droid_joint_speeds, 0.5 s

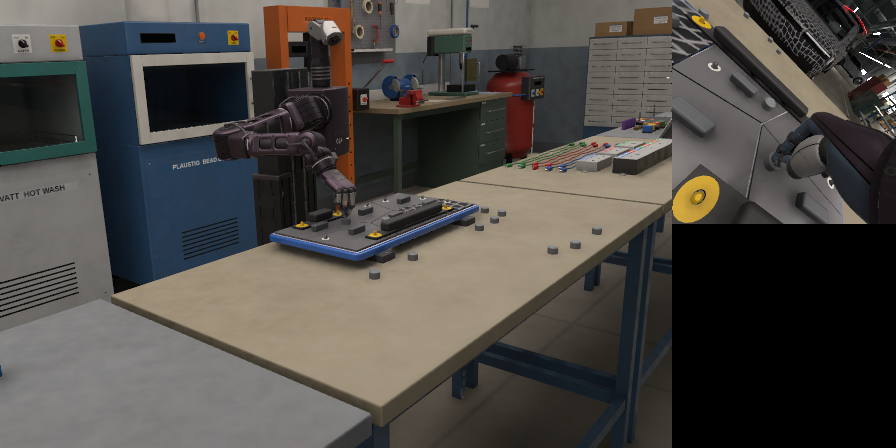R joints 117 111 -117 113 68 -57 21, 353 -480 69, 0 0 -100, 97 -24 0, 0, tips 12 38 103, 18 38 104, 6 39 103, -8 34 49, -18 34 44. Torso joints 628. Base. Camera 1049 -1898 468, -44 86 -26, 89 45 -3

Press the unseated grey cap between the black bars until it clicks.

[0.07, -0.10, 0.16, 0.05, 0.13, -0.21, -0.03, 0.74, -0.014, -0.111, 0.048, 0.011, 0.072, 0.020, 0.006, 0.070, 0.020, 0.000, 0.000, 0.006, -0.001, -0.002, 0.008, 0.002, 0.001, 0.000, 0.004]
